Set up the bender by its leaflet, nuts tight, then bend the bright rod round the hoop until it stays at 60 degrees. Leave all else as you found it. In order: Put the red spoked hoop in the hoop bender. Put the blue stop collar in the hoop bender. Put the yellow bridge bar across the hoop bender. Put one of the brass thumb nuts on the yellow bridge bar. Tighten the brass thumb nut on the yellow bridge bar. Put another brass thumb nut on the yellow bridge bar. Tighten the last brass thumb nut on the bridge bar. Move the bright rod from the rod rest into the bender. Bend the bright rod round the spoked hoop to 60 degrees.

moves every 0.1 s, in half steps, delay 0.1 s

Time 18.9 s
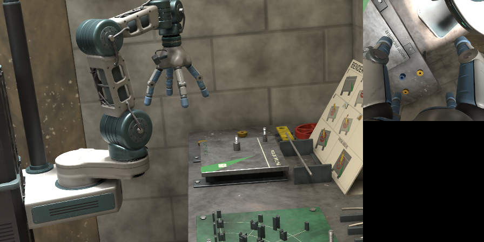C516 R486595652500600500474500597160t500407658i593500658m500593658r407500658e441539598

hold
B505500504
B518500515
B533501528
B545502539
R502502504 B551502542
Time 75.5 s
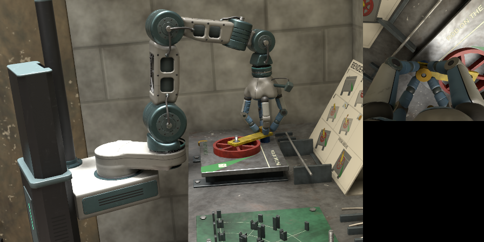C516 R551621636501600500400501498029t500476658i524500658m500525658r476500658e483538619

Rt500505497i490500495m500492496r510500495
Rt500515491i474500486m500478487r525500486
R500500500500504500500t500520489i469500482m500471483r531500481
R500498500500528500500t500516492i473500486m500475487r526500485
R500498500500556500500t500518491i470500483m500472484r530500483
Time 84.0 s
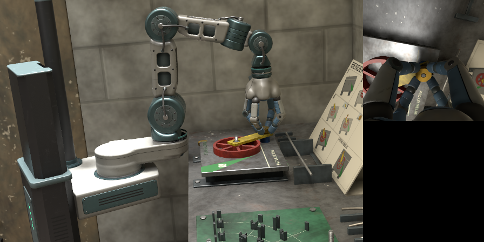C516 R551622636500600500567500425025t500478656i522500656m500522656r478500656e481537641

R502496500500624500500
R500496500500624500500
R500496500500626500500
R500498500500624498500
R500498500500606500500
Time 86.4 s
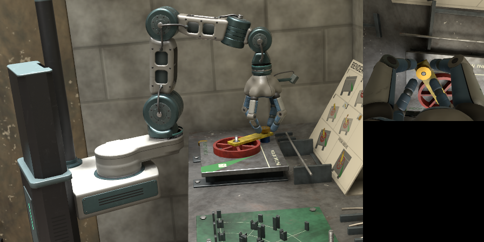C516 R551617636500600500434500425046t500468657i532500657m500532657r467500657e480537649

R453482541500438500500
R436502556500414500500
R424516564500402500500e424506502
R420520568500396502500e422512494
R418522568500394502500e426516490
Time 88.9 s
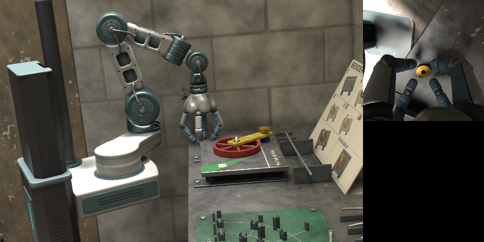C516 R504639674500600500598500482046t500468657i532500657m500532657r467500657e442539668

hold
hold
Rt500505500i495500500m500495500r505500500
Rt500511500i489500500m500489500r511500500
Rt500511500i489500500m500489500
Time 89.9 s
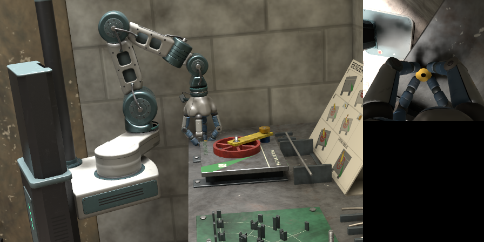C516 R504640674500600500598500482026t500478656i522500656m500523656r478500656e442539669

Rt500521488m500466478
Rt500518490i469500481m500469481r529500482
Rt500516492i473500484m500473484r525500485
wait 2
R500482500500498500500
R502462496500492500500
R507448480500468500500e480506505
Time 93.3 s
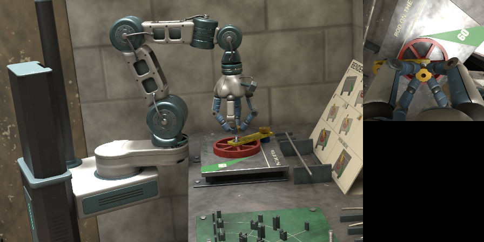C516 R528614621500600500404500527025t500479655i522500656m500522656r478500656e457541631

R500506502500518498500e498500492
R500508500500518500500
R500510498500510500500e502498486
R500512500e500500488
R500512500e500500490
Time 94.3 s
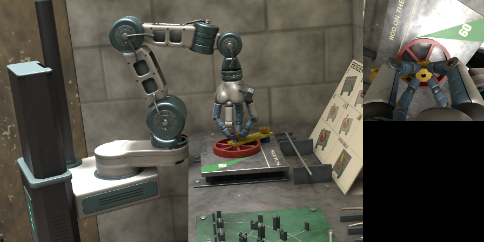C516 R528620621500600500407500537025t500479655i522500656m500522656r478500656e457541627

hold
R500502500502526500500
R500502500502558500500
R500502502500588500500
R500504502500608500500
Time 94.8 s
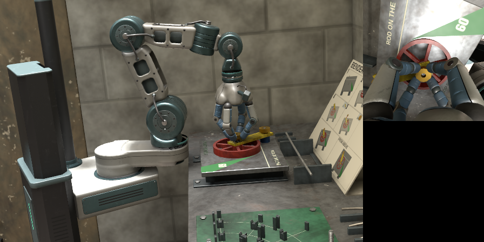C516 R528620621500600501420500561025t500478655i522500656m500522656r478500656e457541630

R500504502500620500500
R502504502500622502500
R502504500500622502500
R502504500500622500500
R502504502500622500500e513496542
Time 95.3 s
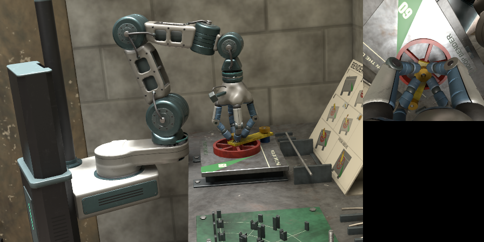C516 R528620621500600501515500599025t500479655i522500656m500522656r478500656e460540640

R502504500500622500500
R502504500500622502500
R502504500500622500500
R502504500500622500500
R502504500500622500500
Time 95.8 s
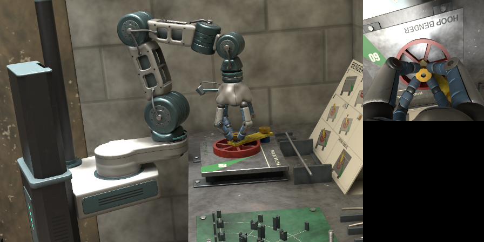C516 R528620621500600501595500531025t500478655i522500656m500522656r478500656e463539648

R502504500500622502500
R502502500500622502500
R502502500500622500500
R502502500500622500500
R502502500500622500500
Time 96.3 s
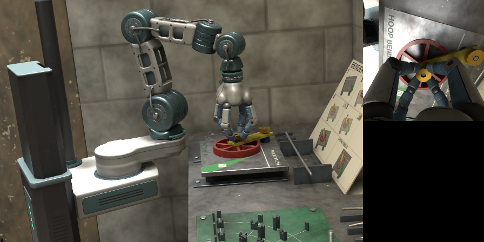C516 R528620621500600500571500429025t500478655i522500656m500522656r478500656e465538653

R502502500500622500500
R500502500500622500500
R500502500500622500500
R500502500500622500500
R500502500500622500500
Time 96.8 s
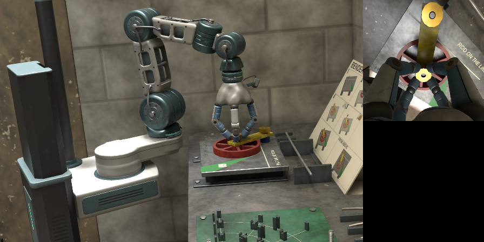C516 R528620621500600500479500402025t500479655i522500656m500522656r478500656e467538656

R500502500500622500500
R500502500500618500500t500517491i471500481m501470481r529500482
R500502500500600500500t500506497i489500495m500489495r510500495
R500502500500570500500t500499500i501500500m500501500r499500500
R500502500500516500500t500497500i503500500m500503500r497500500
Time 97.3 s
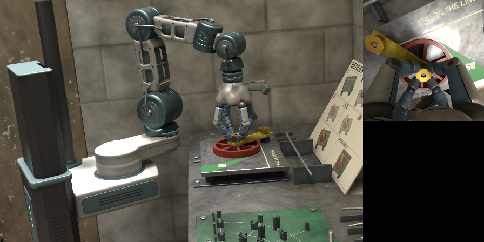C516 R528620621500600500405500470026t500478655i522500656m500523656r478500656e468538658

R500502500500462500500t500495500i505500500m500505500r495500500
R500504500500420500500t500491501i509500501m500508501r492500501
R500502500500396500500t500491501i510500501m500509501r491500501
R500500500502388500500t500494501i506500501m500506501r494500501
R500500500502386500500t500498501
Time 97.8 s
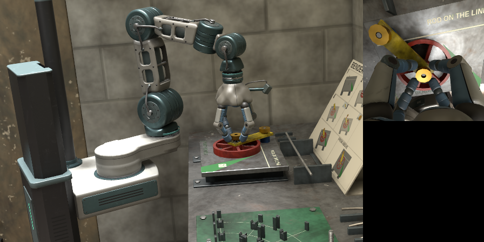C516 R528620621500600500429500429045t500468657i532500657m500532657r468500657e468538657

R500500500500386500500
R500500500500386500500
R500500500500386500500
R500500498500386500500
R502500500500386500500
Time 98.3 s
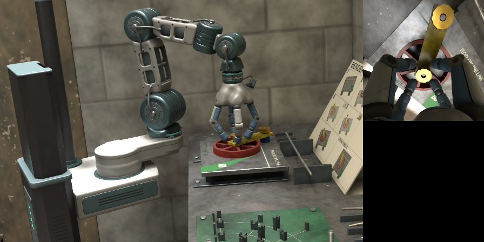C516 R528621621500600500525500403048t500467657i533500657m500533657r467500657e466538654

R500500500500386500500
R500500500502386500500
R500500500502386500500
R500500500500386500500
R500500500500386500500
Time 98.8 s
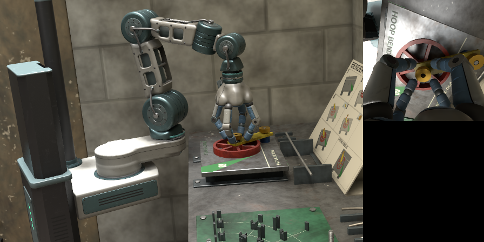C516 R528621621500600501596500473048t500467657i534500657m500533657r467500657e464539650

R500500500500386500500
R500500500500386500500
R500500500500386500500
R500500500500388500500
R500500498500388500500e491504478
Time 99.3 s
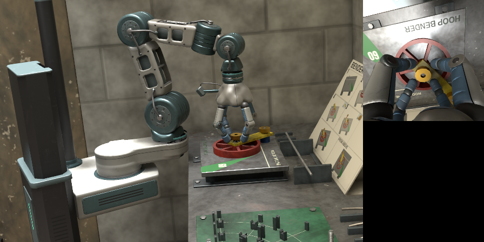C516 R528621621500600500571500570048t500467657i534500657m500533657r467500657e461540643

R500500500500386500500
R500500500500386500500
R500500500500386500500
R500500500500386500500
R500500500502390500500t500506500i494500500m500495500r505500500
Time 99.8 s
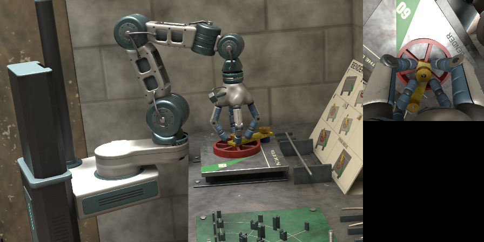C516 R528621621500600500486500599048t500467657i534500657m500533657r467500657e459541637

R500500500502408500500t500512500i488500500m500489500r511500500
R500500500500430498500t500512500i488500500m500489500
R500498500500460498500t500505500i493500500m500490500r510500500
Ri499500500m500495500r504500500
R500500500t500506498i492500497m500494498r505500498
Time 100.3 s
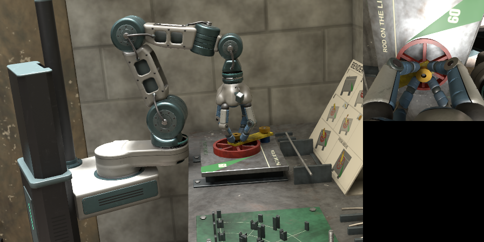C516 R528620621500600500423500563029t500476658i524500658m500524658r476500658e458541630

Rt500515493i479500490m500481490r518500491
R500500500500506500500t500518491i474500486m500476486r523500487
R500500500500526500500t500516492i477500488m500478488r521500489
R500500500500552500500t500515493r520500490e505498524
R500498500500582500500i478500489
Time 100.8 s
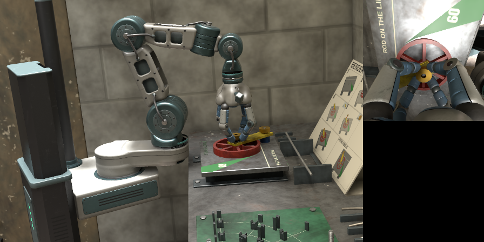C516 R528621621500600500431500573025t500478657i523500657m500523657r478500657e458541632

R500498500500604500500i477500488m500477488r521500489
R500498500500612500500t500517491i474500485m500474485r524500486
R500498502500614502500t500519490i471500483m500472483r527500484
R500498502500616502500t500520489i470500482m500471482r528500483
R500498500500616500500m500470482
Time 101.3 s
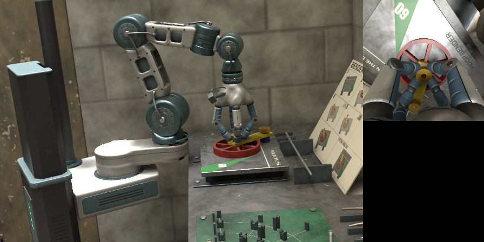C516 R528621621500600501520500598025t500478657i522500657m500522657r478500657e460540641

R500498502500614500500t500521489i469500481r528500483
R500498502500614500500m500469481r529500482
R502498502500614500500
R502498502500614500500
R502498500500614500500
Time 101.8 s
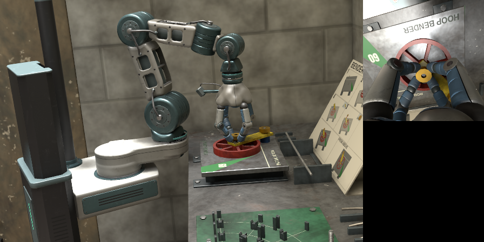C516 R528621621500600500595500531025t500478657i522500657m500522657r478500657e463539648

R502498500500614500500
R502498500500616500500
R502498500500616500500
R502498500500614500500
R502498500500614500500
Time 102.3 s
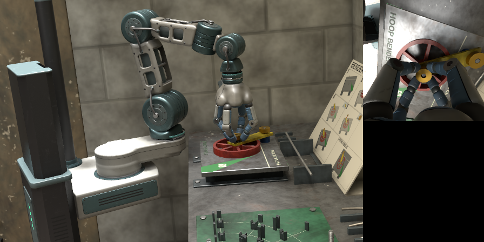C516 R528621621500600500574500433025t500479657i522500657m500522657r478500657e465538653

R502496500500614500500
R502496500500616500500
R502498500500616500500
R502496500500614500500
R502496500500614500500
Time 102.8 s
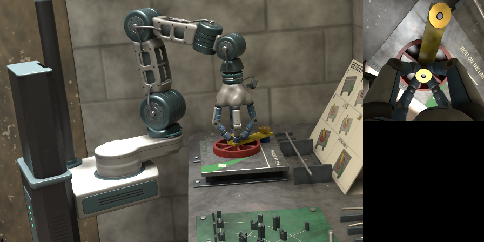C516 R528621621500600501479501402025t500479657i522500657m500522657r478500657e467538656

R502496500498616500500
R502496500498616500500
R500496500500612500500t500516493i476500487m500476487r523500488
R500496500500594500500t500505498i491500497m500491497r508500497
R500496500500566500500t500499500i501500500m500501500r499500500
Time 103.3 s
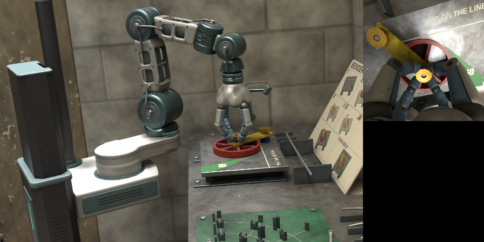C516 R528621621500600500405500467025t500478657i522500657m500523657r478500657e468537657

R500498500500512500500t500497500i503500500m500503500r497500500
R500498500500458500500t500495499i505500499m500505499r495500499
R500500500500414500500t500489499i510500499m500510499r489500499
R500502500500390500500t500491500r490500500
R500502498500380500500i506500500m500506500r494500501
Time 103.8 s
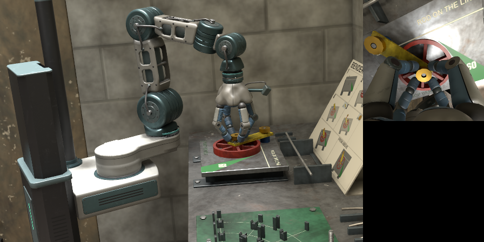C516 R528621621500600500416500446041t500470657i530500657m500530657r470500657e468538657

R500500500500378500500
R500500500500376500500
R500500500500376500500
R500500500500378500500
R500500500500378500500
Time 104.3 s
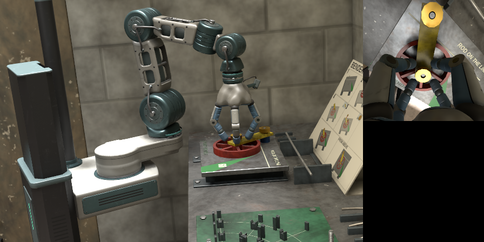C516 R528621621500600500512500401048t500466657i534500657m500534657r466500658e466538655

R500500500500378500500
R498500500500378500500
R500500500500378500500
R500500500500378502500
R500500500500378502500
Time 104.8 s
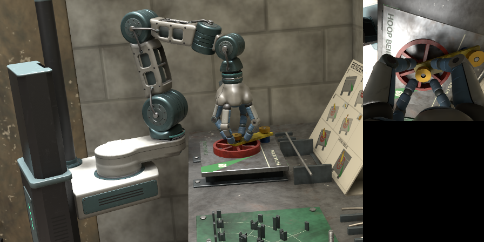C516 R528621621500600500595500467048t500466657i534500657m500534657r466500658e464539650

R500500500500378500500e494502484
R500500500500378500500
R500500500500378500500
R500500498500378500500
R500500500500378500500
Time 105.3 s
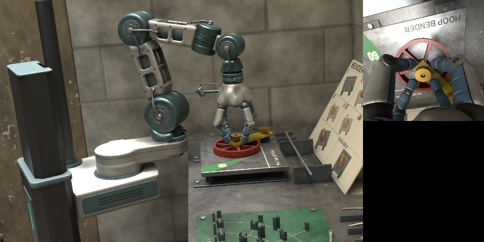C516 R528621621500600500571500571048t500466657i534500657m500534657r466500658e461540644

R500500500500378500500
R500498500500378500500
R500498500500378500500
R500500500500380500500t500505500i495500500m500495500r506500500
R500500500500400500500t500511500i489500500m500489500r512500500
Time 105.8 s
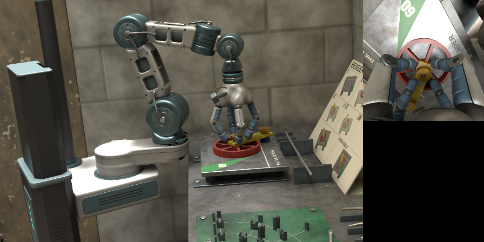C516 R528621621500600500467500595048t500466657i534500657m500534657r466500658e459541635

R500500500500426500500t500511500i489500500m500489500r512500500
R500500500500458500500r504500500
Rt500506497i489500496m500490496r511500495
Rt500516491i475500486m500475486r526500485
Rt500524485i463500475m500463475r539500474
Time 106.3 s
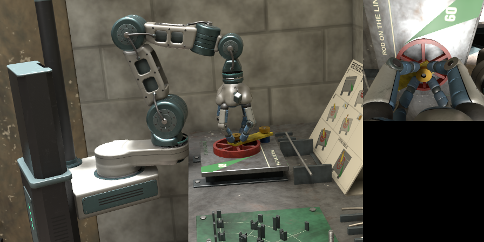C516 R528621621500600500428500570028t500477657i524500657m500524657r477500657e458541631

R500498500502506500500t500525485i462500473m500462474r539500473
R500498500500526500500m500462474e500502516
R500498500500552500500r538500473
R500498500500582500500t500522488i465500477m500465477r536500476
R500498500500602500500t500521488i466500477m500466478r535500477
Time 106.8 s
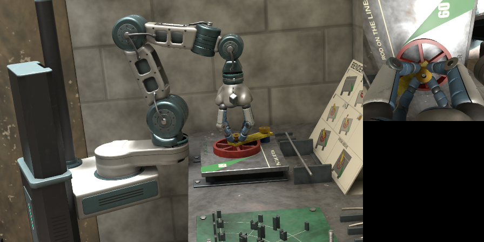C516 R528621621500600501449499586025t500479656i522500656m500523656r478500656e459541635

R500498502498612500500t500524486i463500474m500463474r538500473
R500498502500614500500
R500498502500614500500
R500496502500612500500
R500496502500612502500
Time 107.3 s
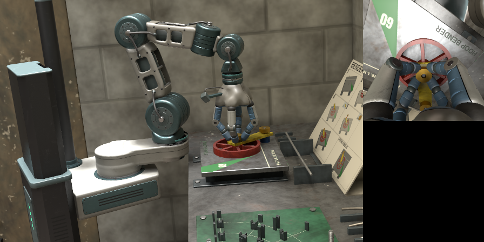C516 R528621621500600501547500588025t500479656i522500656m500522656r478500656e461540643

R502496502500614502500
R502496502500614500500
R502496502498614500500
R502496502500612500500
R502496500500612500500
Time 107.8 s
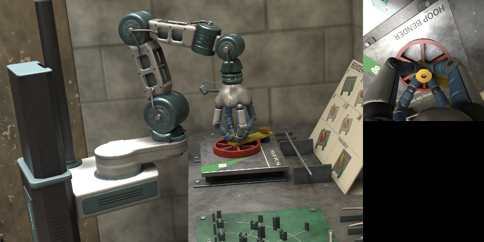C516 R528621621500600500599500515025t500479656i522500656m500522656r478500656e463539649

R502496500500614500500
R502496500500614500500
R502496500500614500500
R502496500500614500500
R502496500500614500500
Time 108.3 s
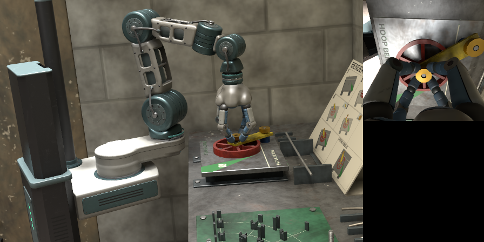C516 R528621621500600500555501416025t500479656i522500656m500522656r478500656e466538654

R502496500500614500500
R502496500500614500500
R502496500500614500500
R502496500500614500500
R502496500500614500500
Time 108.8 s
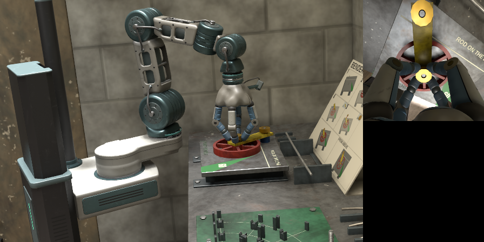C516 R528621621499600501455500411025t500479656i522500656m500523656r478500656e468538656

R500496500498612500500
R500496500498610500500t500518490i470500481m500470481r530500481
R500496500500594500500t500506497i489500495m500489495r511500495
R500496500500566500500t500499500i501500500m500501500r499500500
R500496500500512500500t500497500i503500500m500503500r497500500
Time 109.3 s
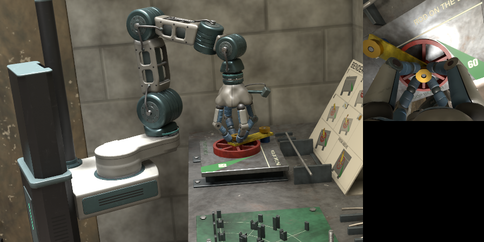C516 R528621621499600500402500483026t500478656i523500657m500523656r478500657e469538658

R500496500500458498500t500495500i505500500m500505500r495500500
R500498500500416500500t500491501i509500500m500508500r490500500
R500502500500390500500m500508500
R500502500500380500500r494500500
R500500500500380500500m500502501
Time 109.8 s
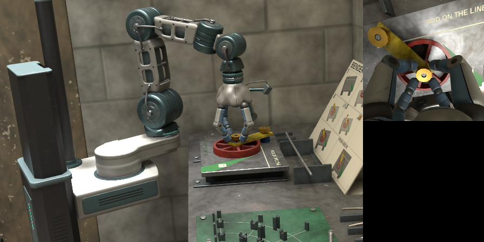C516 R528621621500600500427500431045t500468657i532500657m500532657r468500657e468538657

R498500500500380500500t500499501
R500500500500378500500
R500500498500378500500t500499500
R500500500500380500500
R500500500500380500500
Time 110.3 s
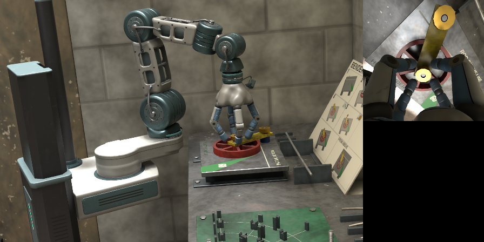C516 R528621621500600500529500404047t500467657i534500657m500533658r467500657e466538654

R500500500500378500500
R500500500500378502500
R500500500500380502500
R500500500500380500500
R500500500500380500500e494502486
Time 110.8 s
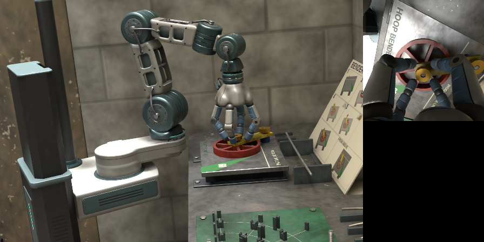C516 R528621621500600500596500472048t500467657i534500657m500533658r467500657e464539651

R500500500500380500500
R500500500500380500500
R500500498500378500500
R500500500500378500500
R500500500500380500500
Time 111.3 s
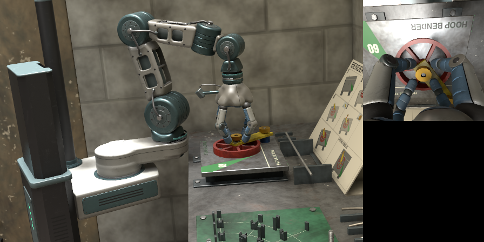C516 R528621621500600500568500573048t500467657i534500657m500533658r467500657e462540645

R500500500500380500500
R500500500500380500500
R500500500500384500500t500505501i495500501m500493500r505500501
R500498500500402500500t500511501i489500501m500487500r511500501
R500498500500426500500t500512500i489500500m500487500r511500500
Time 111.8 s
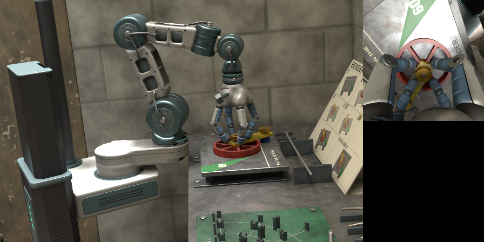C516 R528621621500600500457500590043t500469658i532500657m500530658r468500657e459541635

R500500500500458500500t500506500m500494500r507500500
Rt500502499i499500499m500499499r506500499
Rt500512495i484500493m500482492r515500493
Rt500521489i470500484m500468482r528500484
R500500500500504500500t500520490i472500485m500470483r526500485
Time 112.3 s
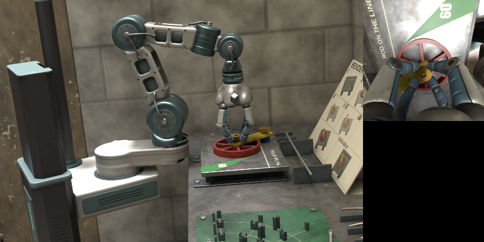C516 R528621621500600500435500576029t500476658i525500658m500524658r477500658e458541633

R500500500500526500500t500517491i475500487m500473485r524500487
R500500500500556500500r523500488e503498526
R498500500500588500500
R498498500500610500500t500518491i472500485m500471484r526500486
R500498500500618500500t500522489i468500481m500467480r530500482
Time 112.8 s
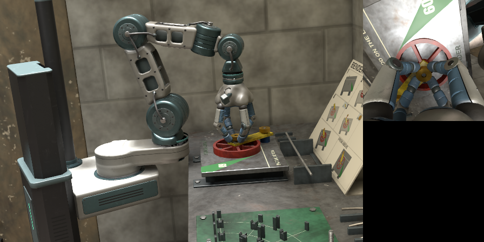C516 R528621621500600500478500598028t500477657i524500657m500523658r477500657e460540639

R500498500500620500500t500524487i465500478m500463477r533500479
R500498500500622500500t500525486i463500476m500462475r535500477
R500498502500622500500
R500498502500622500500r534500478
R500498502500620502500
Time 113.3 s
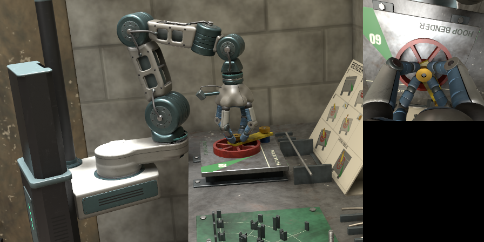C516 R528621621500600501578499563027t500477657i524500657m500523658r478500657e462540647

R500498502500620502500
R500498502500620500500
R500498502498622500500
R502498502500622500500
R502498502500622500500
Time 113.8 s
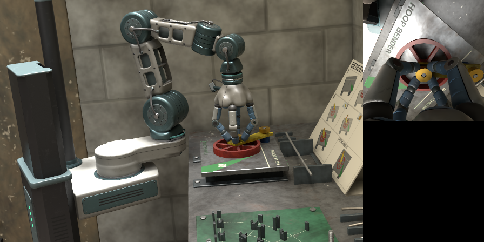C516 R528621621500600500591500459027t500477657i524500657m500523658r478500657e465539652

R502498502500620500500
R502498502500620500500
R502498500500620500500m501462474r535500477
R504498500500622500500
R504498500500622500500
